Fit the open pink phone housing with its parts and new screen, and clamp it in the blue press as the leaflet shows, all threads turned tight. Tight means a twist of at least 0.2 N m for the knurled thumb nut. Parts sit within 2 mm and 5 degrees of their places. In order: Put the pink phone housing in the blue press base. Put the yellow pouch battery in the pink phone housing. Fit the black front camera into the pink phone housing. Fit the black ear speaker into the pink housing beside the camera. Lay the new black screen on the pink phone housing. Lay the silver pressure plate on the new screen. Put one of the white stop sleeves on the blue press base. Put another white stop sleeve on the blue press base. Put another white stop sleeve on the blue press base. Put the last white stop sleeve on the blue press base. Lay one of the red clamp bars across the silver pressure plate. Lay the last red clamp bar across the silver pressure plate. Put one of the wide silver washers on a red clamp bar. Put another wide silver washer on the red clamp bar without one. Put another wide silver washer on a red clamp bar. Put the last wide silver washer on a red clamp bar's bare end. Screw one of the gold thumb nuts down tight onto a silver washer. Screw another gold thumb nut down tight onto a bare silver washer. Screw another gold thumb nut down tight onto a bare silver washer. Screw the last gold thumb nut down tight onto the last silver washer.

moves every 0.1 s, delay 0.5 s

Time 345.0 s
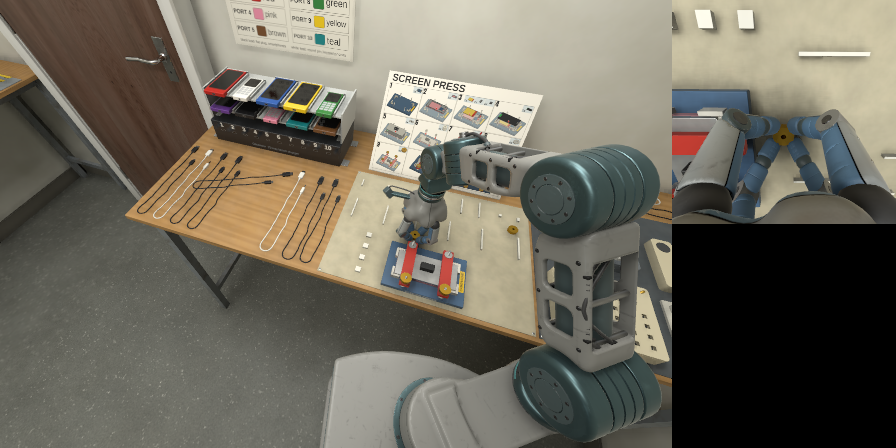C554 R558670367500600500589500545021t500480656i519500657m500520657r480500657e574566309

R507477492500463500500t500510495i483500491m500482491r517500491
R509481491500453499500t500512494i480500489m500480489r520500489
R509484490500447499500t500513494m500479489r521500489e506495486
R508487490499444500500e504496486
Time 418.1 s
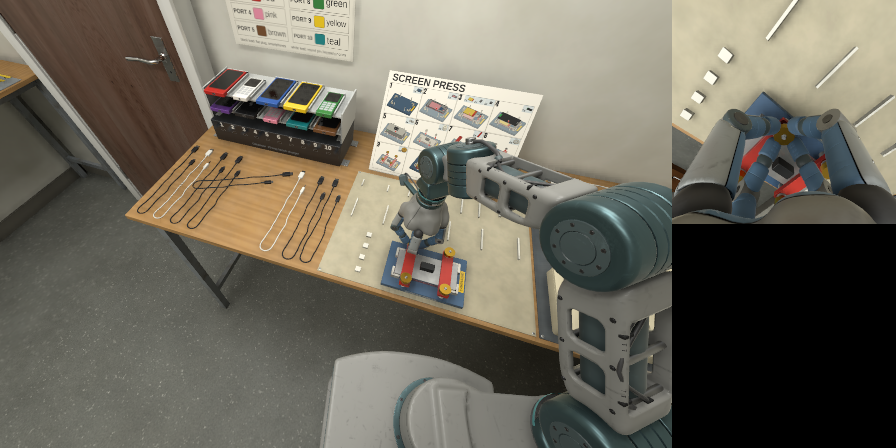C554 R553661355500600500593500464021t500480657i520500657m500520657r480500657e574565293

hold
R500496499i501500501
R500489499
R500478500
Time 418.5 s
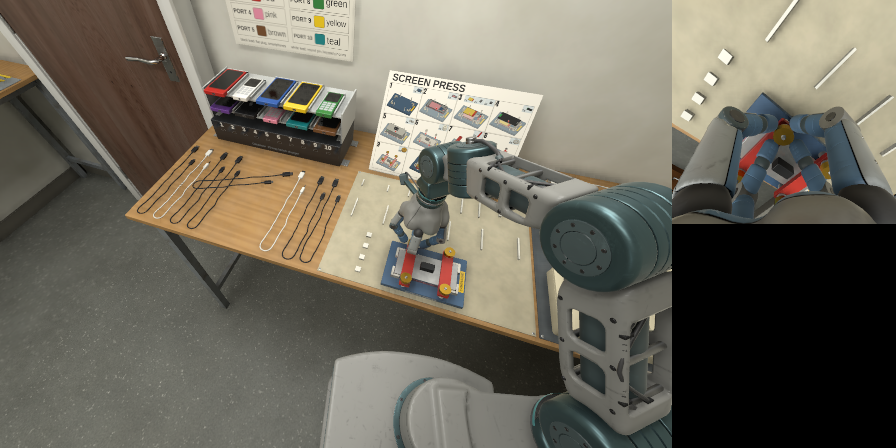C554 R553661355500600500593500463031t500475657i524500657m500525657r475500657e574565293

R500469500
R500464500e503493491
R501462500e503494491
R501463500
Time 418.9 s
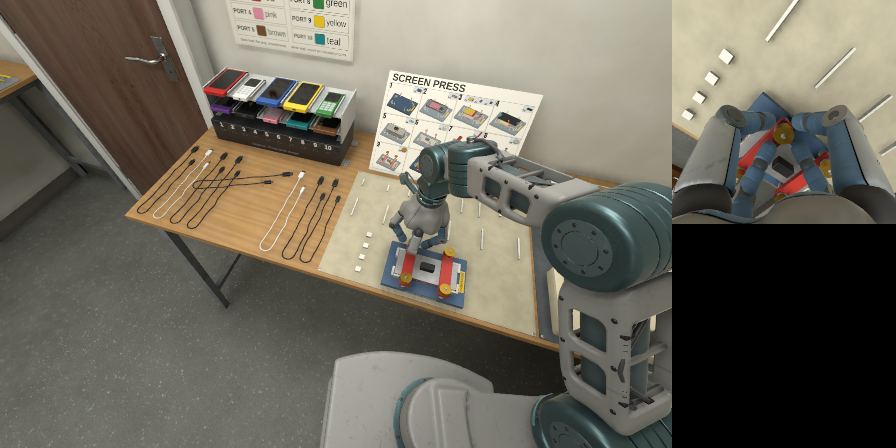C554 R553659355500600500593500463036t500472658i527500657m500527657r472500657e574565293

R500467500
R500477501
hold
R500498500
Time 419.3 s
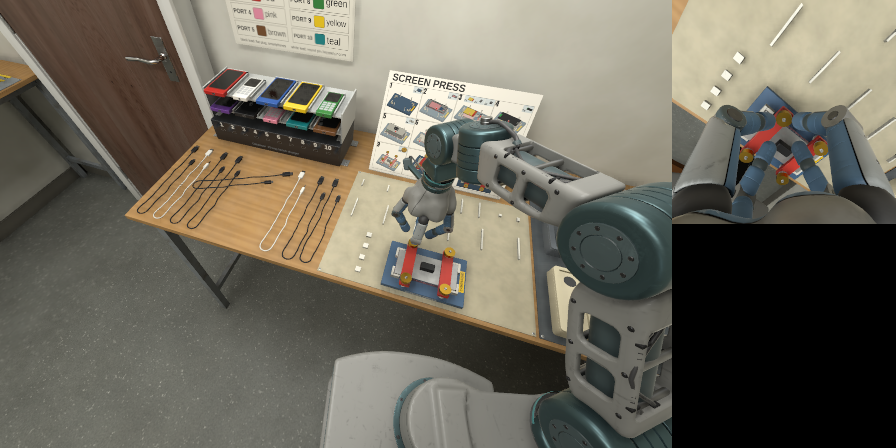C554 R553646355500600500593500463036t500472658i527500658m500527657r472500657e575562290

hold
hold
hold
hold
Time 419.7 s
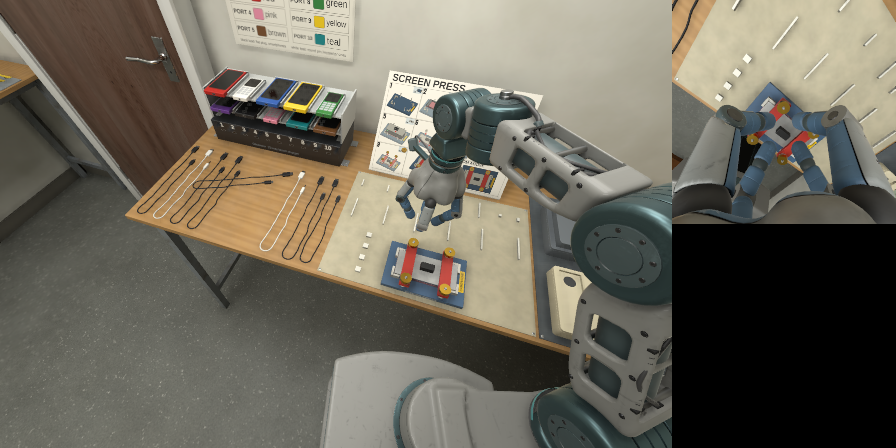C554 R553635355500600500593500463036t500472658i527500658m500527657r472500657e576559288

hold
hold
hold
hold
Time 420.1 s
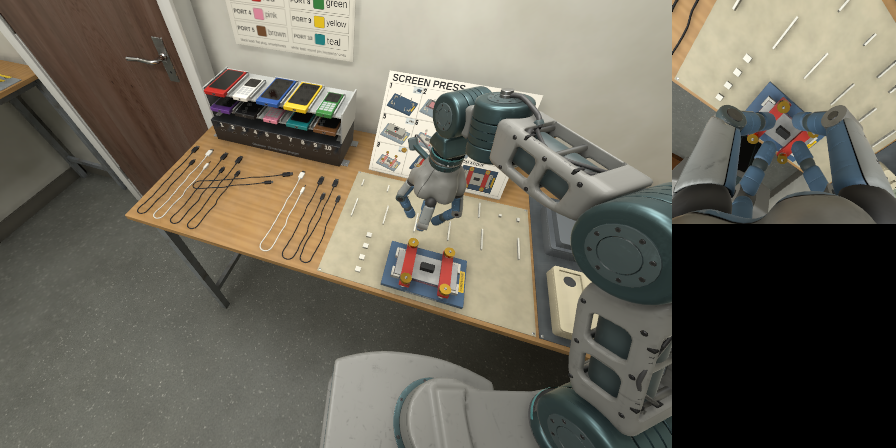C554 R553635355500600500593500463036t500472658i527500658m500527657r472500657e576559288

hold
hold
hold
hold
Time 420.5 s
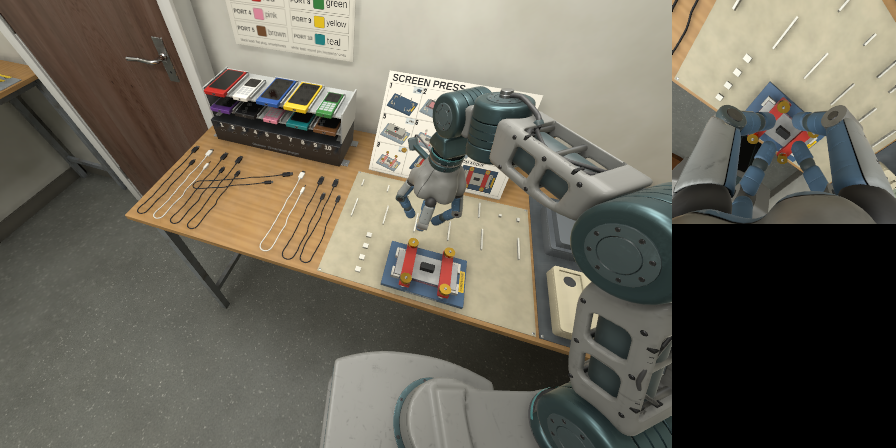C554 R553635355500600500593500463036t500472658i527500658m500527657r472500657e576559288

done
